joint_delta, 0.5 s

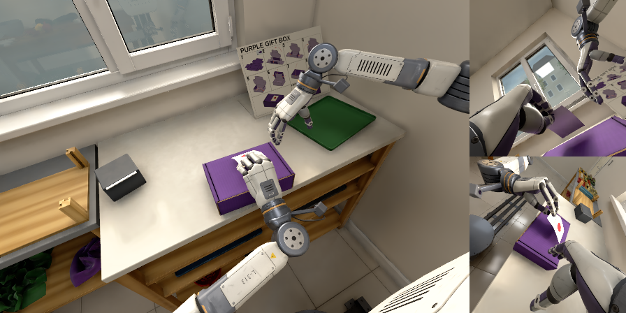R joints 73 43 -71 87 98 -77 -43, 559 -173 990, -5 -15 -99, 10 98 -15, 96, tips 15 -11 123, 21 104 125, 4 105 126, -13 106 122, -28 104 103. L joints 30 23 -79 112 -75 -76 91, 512 -3 1003, 95 -7 -32, -32 2 -95, 0, tips 15 -41 123, 21 -52 125, 5 -52 125, -12 -47 120, -27 -49 110. Torso joints 736. Base. Camera 157 179 1440, 65 -24 -72, -43 -90 -9

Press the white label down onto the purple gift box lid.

R500494499501497502506500t500500501i500501500m500500500r500500499l500500500 L499483491477487503511500t502489496i499507497m500503498r500501500l500499500 B500500500
